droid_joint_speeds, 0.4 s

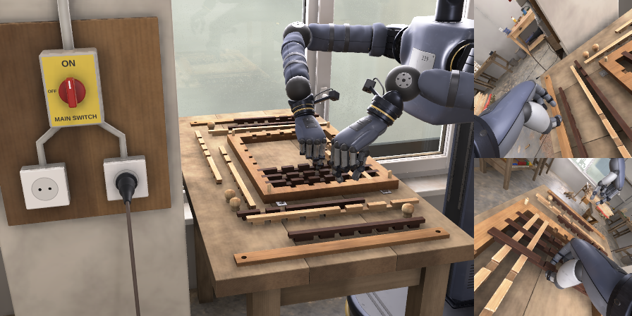R joints 94 20 -110 99 109 -34 -23, 447 70 26, -4 3 -100, 0 100 3, 2, tips 15 35 124, 16 58 125, 7 45 63, -10 43 56, -22 42 51. L joints 108 84 -104 116 70 -64 42, 500 400 136, 0 0 -100, -100 -9 0, 10, tips 15 -28 124, 15 -64 125, 6 -43 74, -10 -40 66, -22 -39 59. Torso joints 601. Base. Camera 932 1355 587, -18 -91 -37, -98 20 -2

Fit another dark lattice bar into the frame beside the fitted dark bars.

[0.10, -0.02, -0.15, 0.10, -0.17, 0.18, 0.14, 1.00, 0.000, 0.000, 0.000, 0.000, 0.000, 0.000, 0.000, 0.000, 0.000, 0.000, 0.000, 0.000, 0.000, 0.000, 0.000, 0.00, 0.00, 0.00, 0.00, 0.00, 0.00, 0.00, 0.89, 0.000, 0.000, 0.000, 0.000, 0.000, 0.000, 0.000, 0.000, 0.000, 0.000, 0.000, 0.000, 0.000, 0.000, 0.000, 0.000, 0.000, 0.000, 0.000]
